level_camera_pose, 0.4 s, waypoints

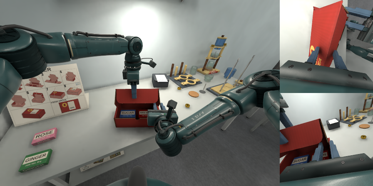R 88 342 356, 2 24 97, 100 2 -2, 22. L -26 293 394, 1 100 -7, 1 -7 -100, 46. Base. Camera 469, 0 60 80, 100 0 0
R522586339502524597600502498022 L493573349501600493501493400046 B500500500

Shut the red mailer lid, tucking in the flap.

R537586337502522597599483502036 L493578344500598518502518402045
